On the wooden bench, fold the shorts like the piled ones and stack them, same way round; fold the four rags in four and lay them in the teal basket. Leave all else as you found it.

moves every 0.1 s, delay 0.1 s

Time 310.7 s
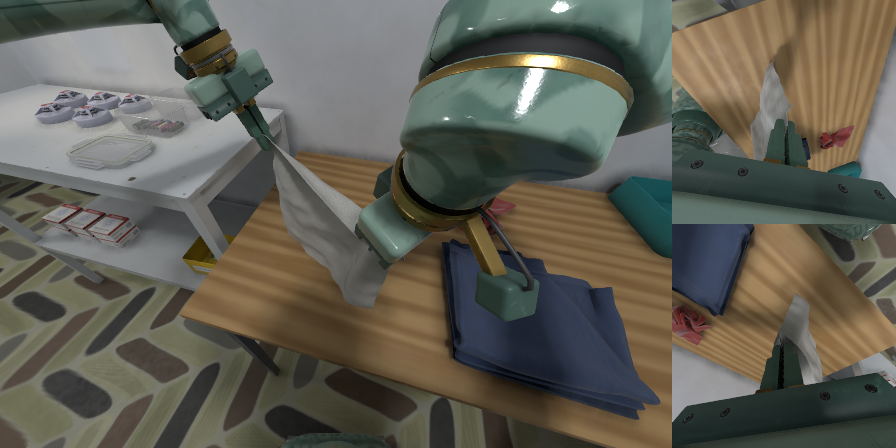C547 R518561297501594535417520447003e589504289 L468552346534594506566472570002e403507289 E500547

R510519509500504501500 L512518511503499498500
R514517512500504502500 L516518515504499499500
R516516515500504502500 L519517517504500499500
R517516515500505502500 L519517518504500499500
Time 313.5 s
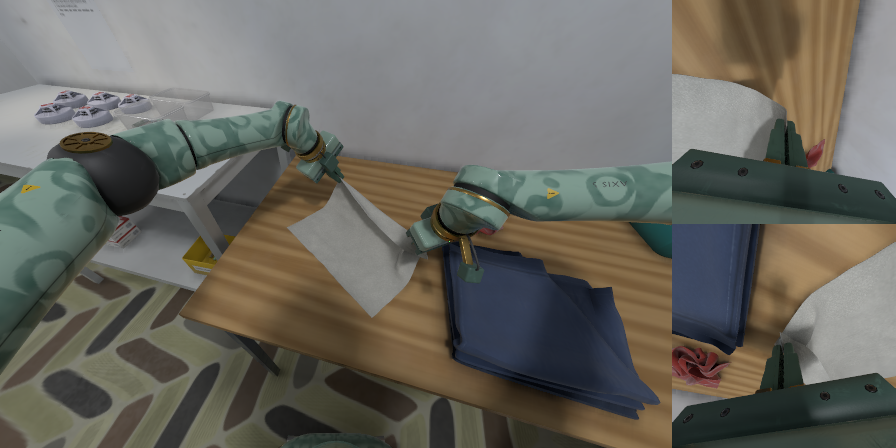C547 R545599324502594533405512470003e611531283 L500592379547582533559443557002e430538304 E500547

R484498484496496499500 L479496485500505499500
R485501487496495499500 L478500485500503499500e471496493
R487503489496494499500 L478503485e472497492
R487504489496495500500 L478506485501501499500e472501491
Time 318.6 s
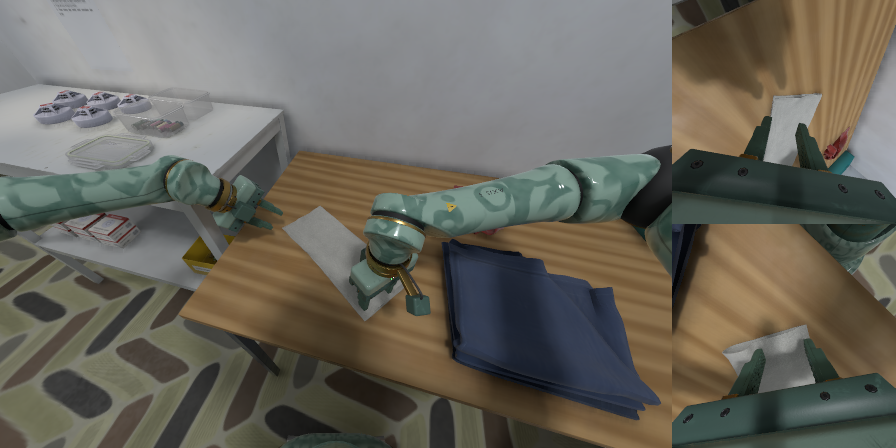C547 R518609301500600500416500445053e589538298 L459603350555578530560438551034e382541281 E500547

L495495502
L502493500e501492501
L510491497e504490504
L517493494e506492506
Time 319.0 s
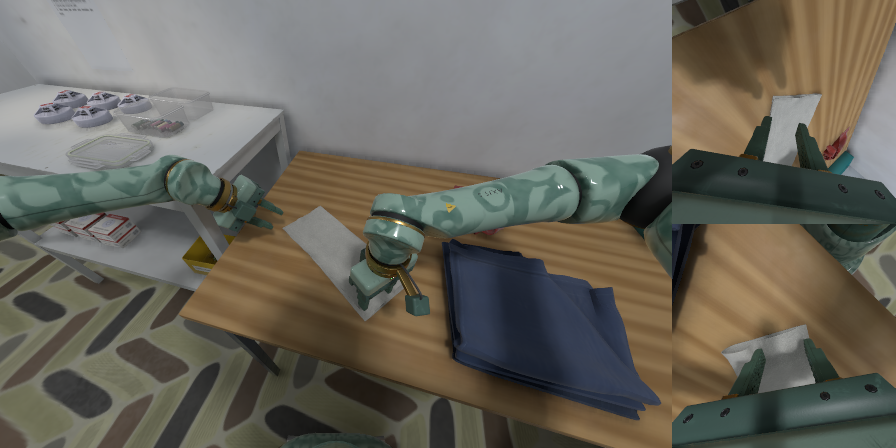C547 R518609302500600500416500445053e589538298 L461601350554578531560438551034e383539282 E500547

L518496495e507495507
L512497498e505497505
Le501499501
hold
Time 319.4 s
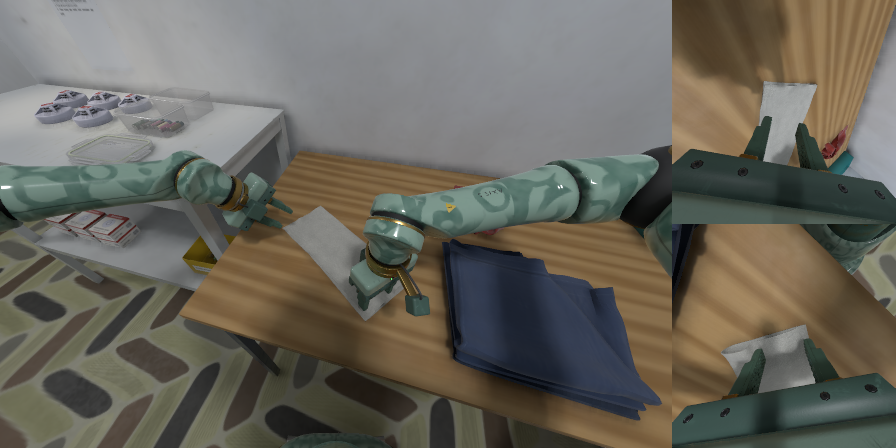C547 R518609301500600500416500445053e589538298 L466600348553578532560438551034e385537284 E500547

R500499499
R500499500500501500500
R498498503500504500500
R497497508500508500500 L500499499
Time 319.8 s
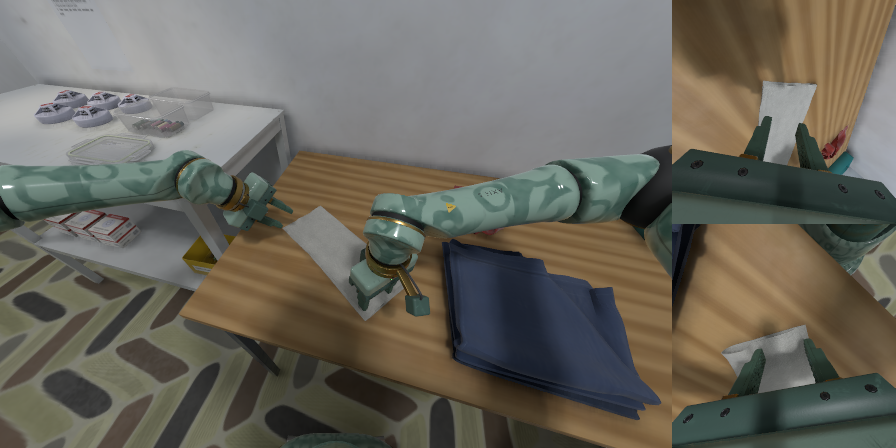C547 R518609301500600500416500446053e589538298 L466600348553578532560438551034e385538284 E500547

R495495513500513500500
R493494516501516500500
R492495517501518500500
R493496518500518500500
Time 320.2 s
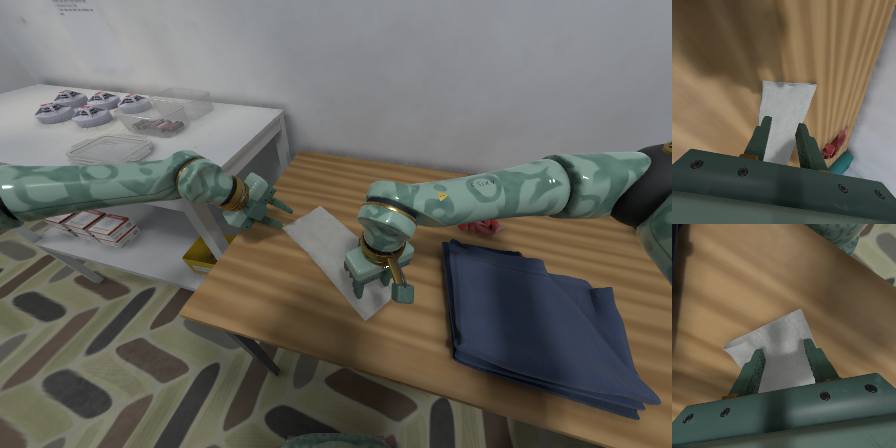C547 R515607307500600500407500465053e586538299 L467600348553578532560438551034e385537284 E500547

R493496517500518500500
R493496517501518500500
R493497516501518500500
R493498516500518500500
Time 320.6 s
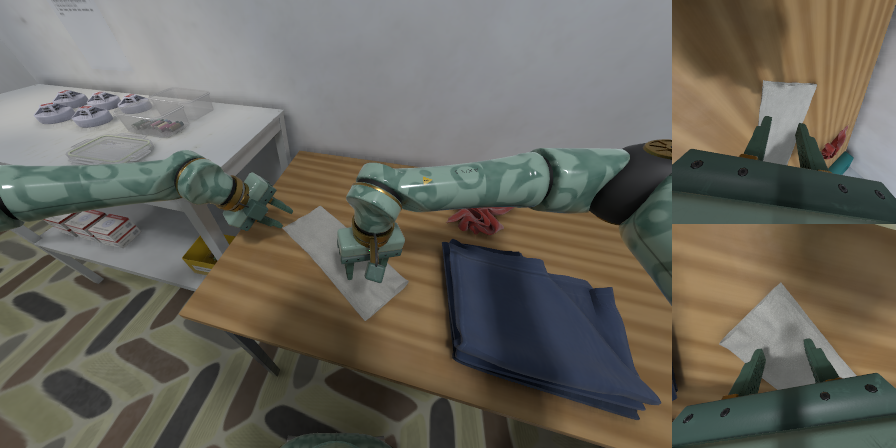C547 R513606314500600500401500488053e583538300 L467600348553578532560438551034e385537284 E500547

R493499515500518500500
R493499515501517500500
R493500515501517500500
R492501515500518500500
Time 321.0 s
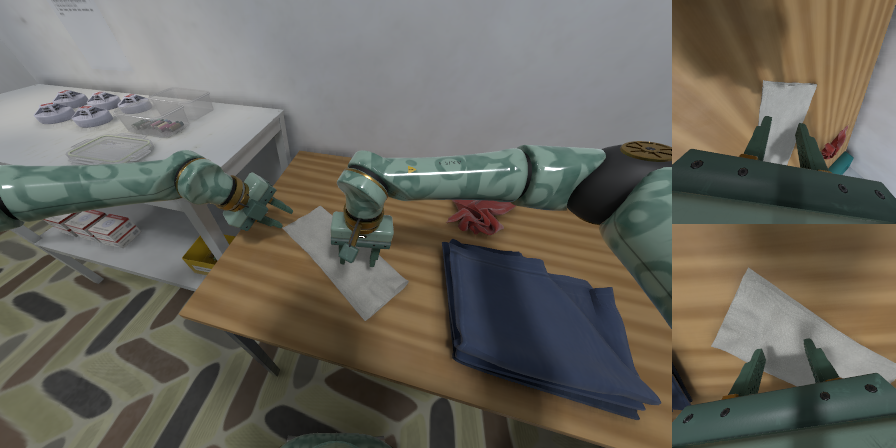C547 R509605322500600500402500518053e578540302 L467600348553578532560438551034e385537284 E500547

R492502517500518500500
R492503517501517500500
R492504516501517500500
R491504516501518500500
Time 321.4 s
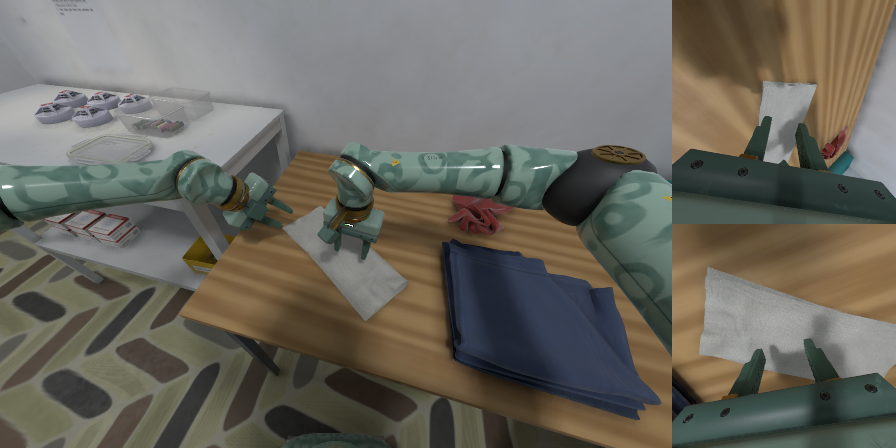C547 R506606328500600499409500541053e574541303 L467600348553578532560438551034e385537284 E500547

R492505515501518500500
R494506512501518500500
R496506508501518500500e493511500
R497506505501517501500
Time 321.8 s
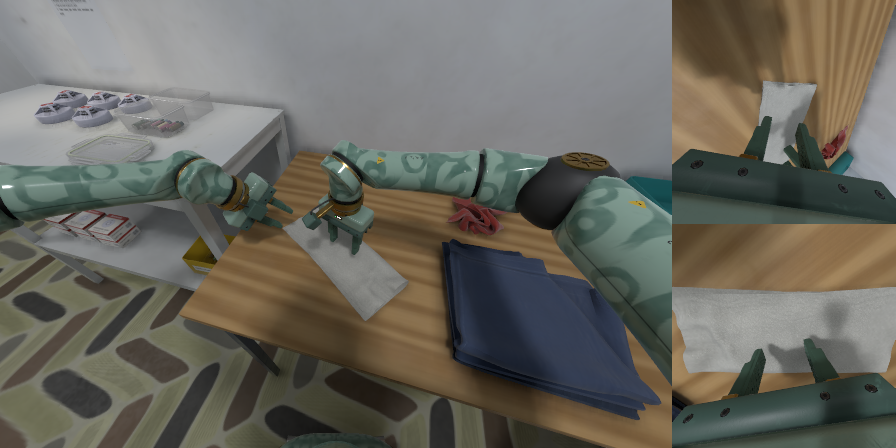C547 R502609335500600500426500567053e567546303 L467600348553578532560438551034e385538284 E500547

R498507503500510501500
R499508501500504500500
R500509499
R500510499
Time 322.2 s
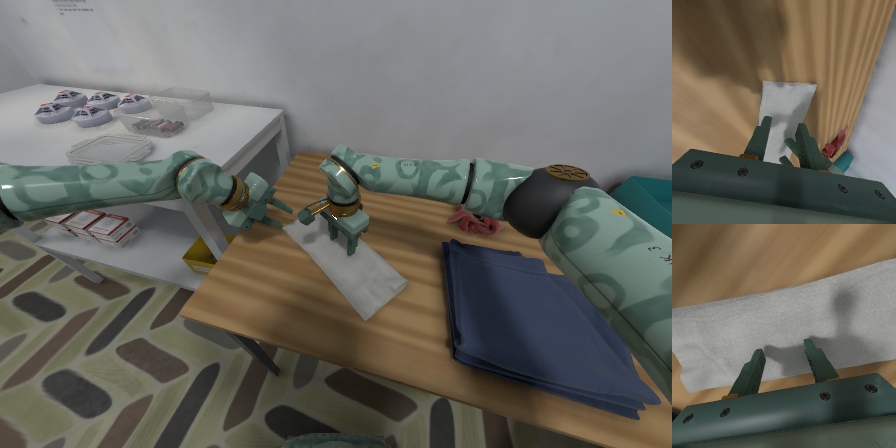C547 R502612336500600500436500576053e566548303 L467600348553578532560438551034e385537284 E500547

R501509499
R500506499
R500503500
hold
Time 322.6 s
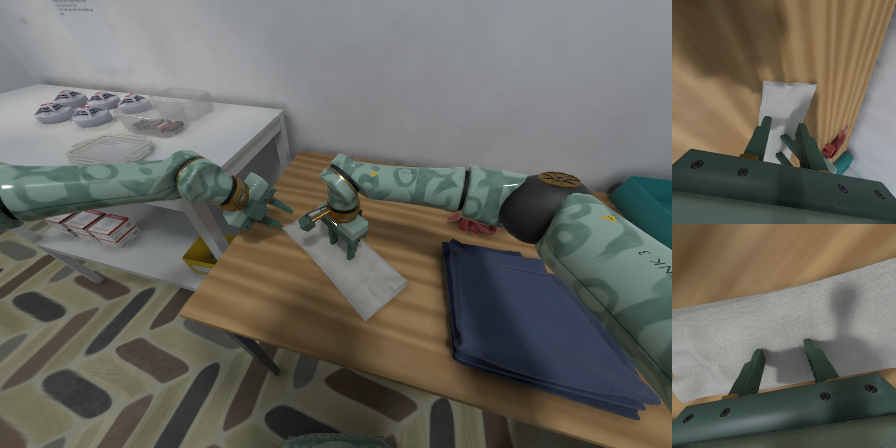C547 R502616336500600500436500577053e566550303 L467600348553578532560438551034e385537284 E500547

hold
R500501499500500500495
hold
hold
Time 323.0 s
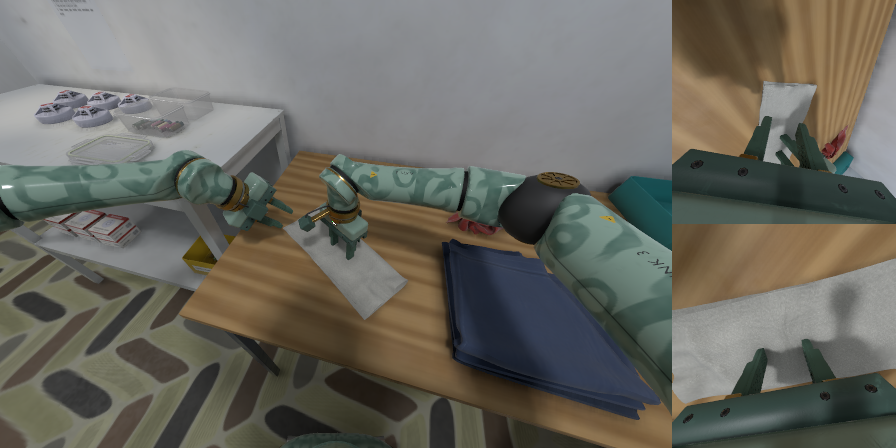C547 R502616336500600500436500577049e566550303 L466600348553578532560438551034e385537284 E500547

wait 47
R500501500500500500492
hold
hold
hold
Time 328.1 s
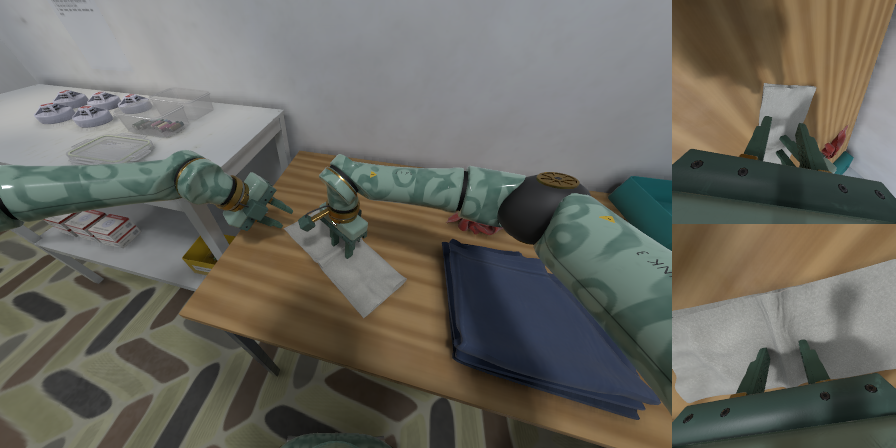C547 R502616336500600500436500577041e565550303 L467600348553578532560438551034e385537284 E500547

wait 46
R501501499500500500491
hold
hold
hold
R500501499500499500492
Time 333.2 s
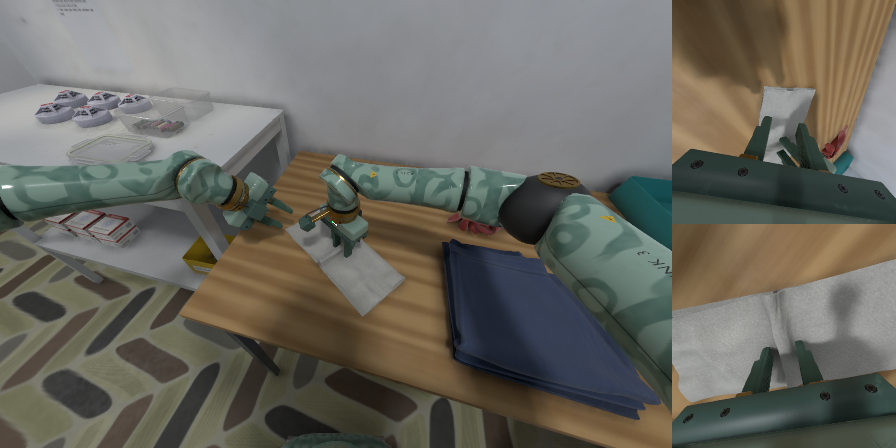C547 R502616336500600500436500577032e566550303 L467600348553578532560438551034e385537284 E500547

hold
R500501500500500500500
hold
R500501499
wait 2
R500501499500500500490
R500501499500500500490
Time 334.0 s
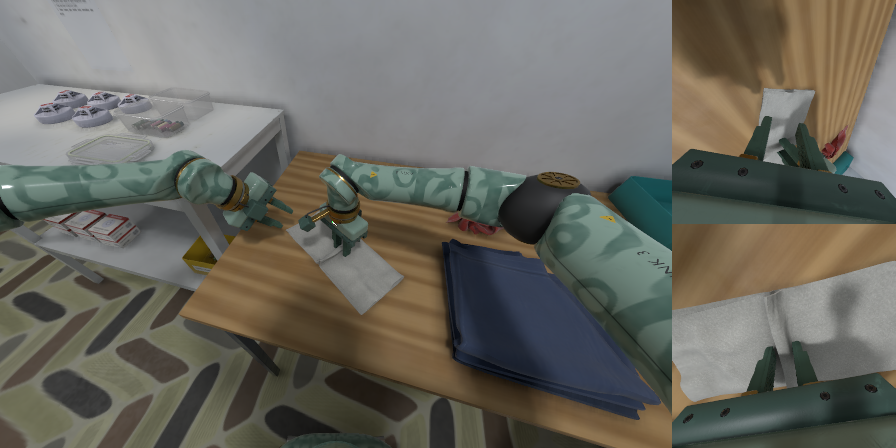C547 R502616336500600500435500576024e566550303 L467600348553578532560438551034e385537284 E500547

R500501499500500500497
hold
R500501500500500500494
R500501500500500500494
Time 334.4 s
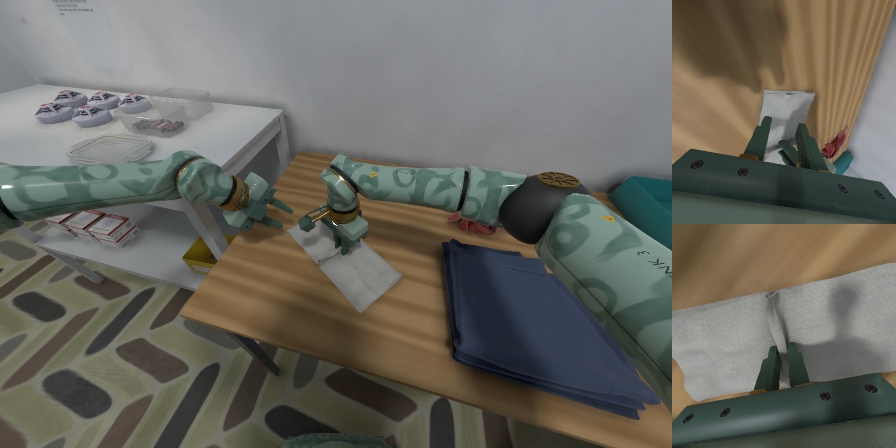C547 R502616336500600500435500576009e566550303 L467600348553578532560438551034e385537284 E500547

hold
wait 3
R500498499
R500494499
R500488500
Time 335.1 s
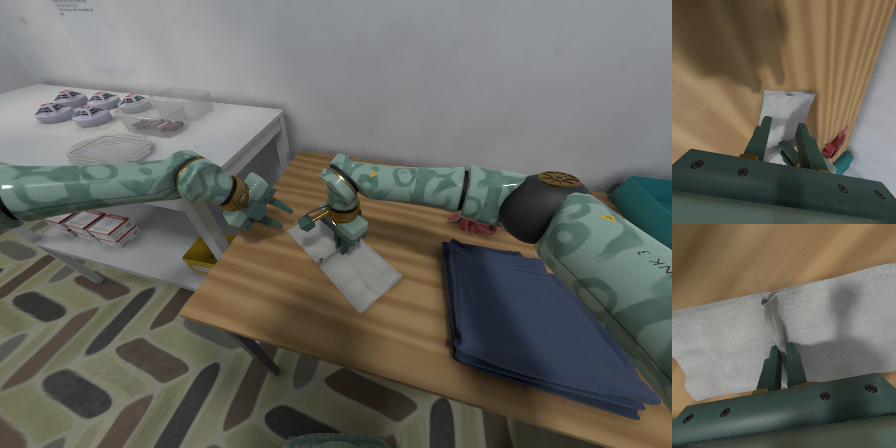C547 R502616336500600500435500576008e566550303 L467600348553578532560438551034e385537284 E500547

R501483500
R501480500
R500480499
R499478499501502501500
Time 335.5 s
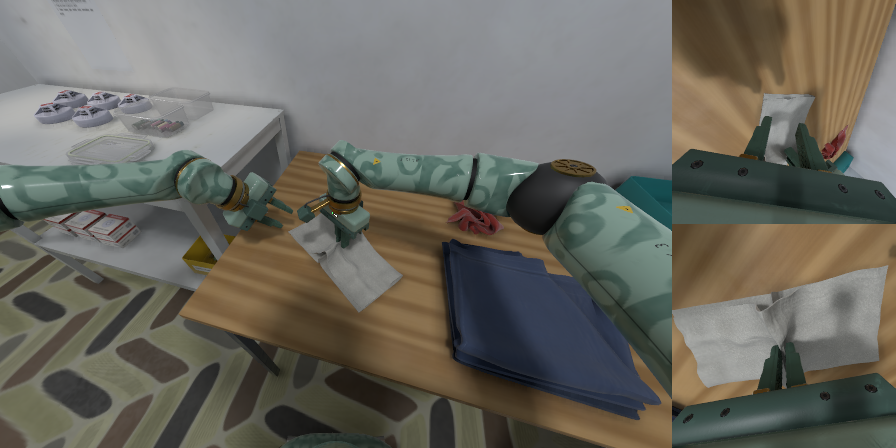C547 R502607336500600500435500576007e567545303 L467600348553578532560438551034e385537284 E500547

R500477499502503501500
R501474500503505502500
R501474500503506502500
R500473499503505502500
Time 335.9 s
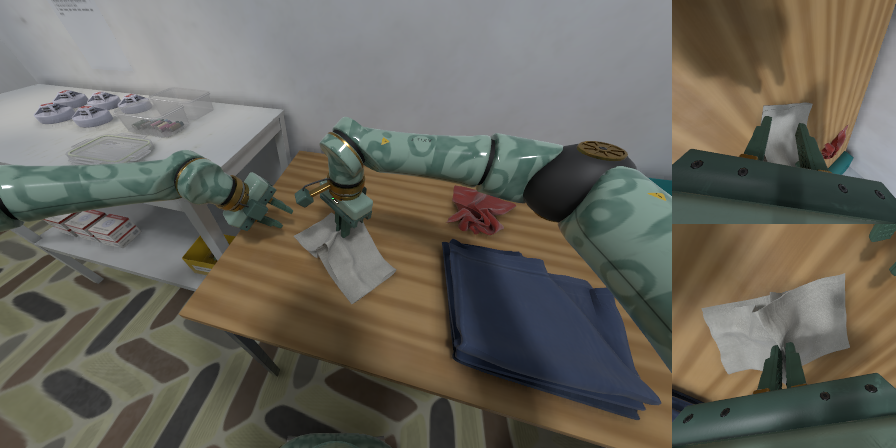C547 R502597336498600504441495580007e569539303 L467600348553578532560438551034e385537284 E500547

R500471499503505502500
R501470499503506502500
R501469500503506502500e505487498
R501467500503506502500e504487498
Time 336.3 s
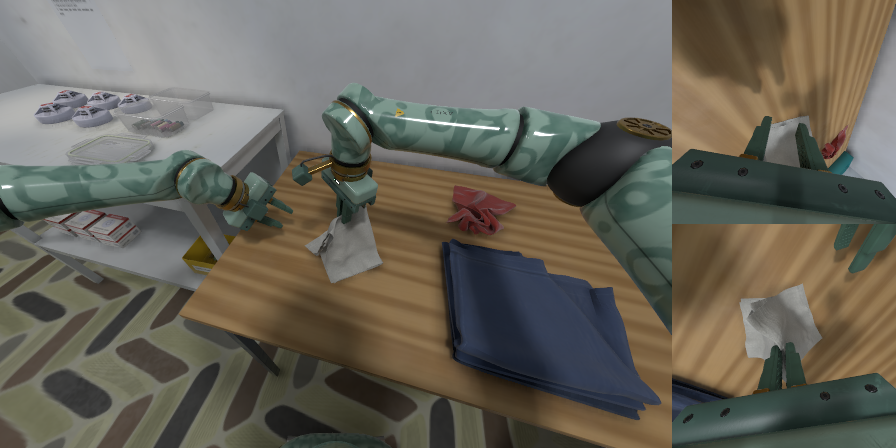C547 R502585336495600509447490584007e572534303 L467600348553578532560438551034e385538284 E500547

R501466499503506502500
R501465499503505502500
R501465499503505501500
R501470499502504501500
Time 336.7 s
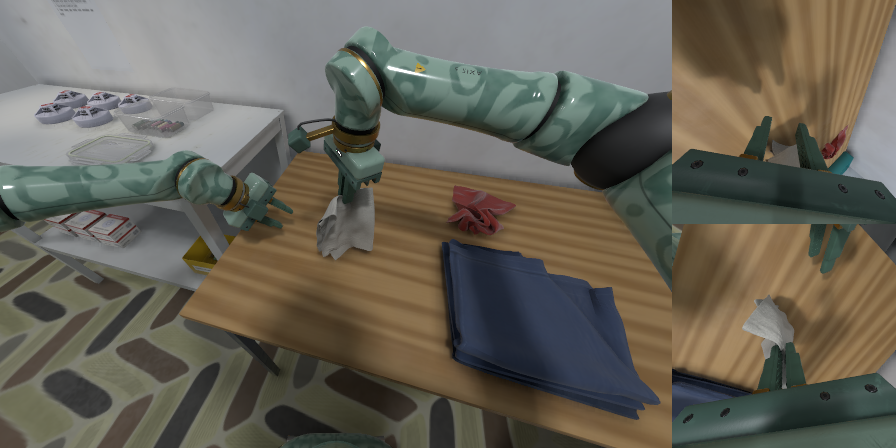C547 R503569336493599514456484588007e574525301 L467600348553578532560438551034e385538284 E500547

R501478499501503501500
R501488500
hold
hold
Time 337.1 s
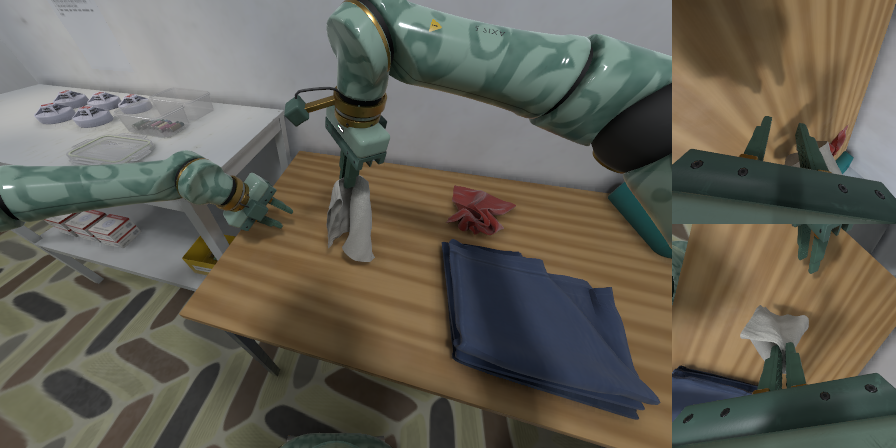C547 R503563336493599515458483589007e574522301 L467600348553578532560438551034e385538284 E500547

R500499499
hold
hold
R501499500
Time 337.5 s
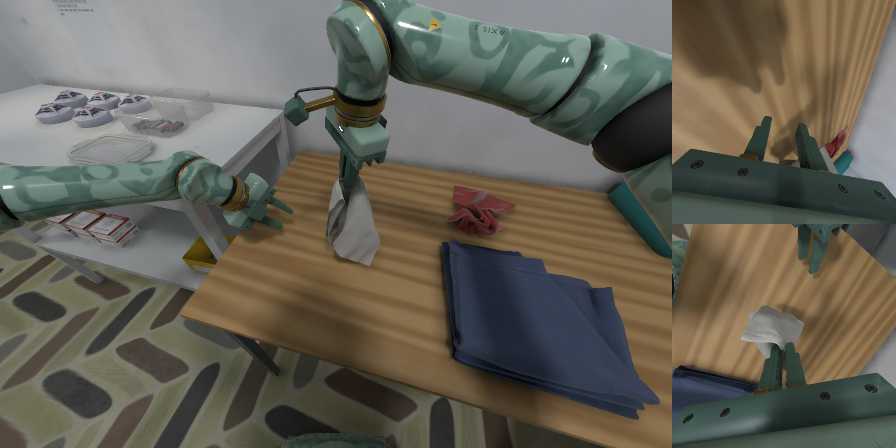C547 R503563336493599515458483589007e574521301 L467600348553578532560438551034e385538284 E500547

hold
hold
hold
hold
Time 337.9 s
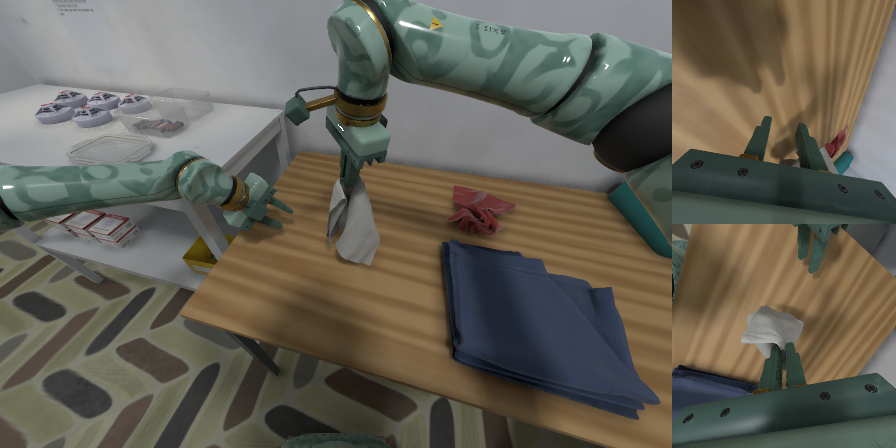C547 R503563336493599515458483589007e574521301 L467600348553578532560438551034e385538284 E500547

hold
hold
hold
hold
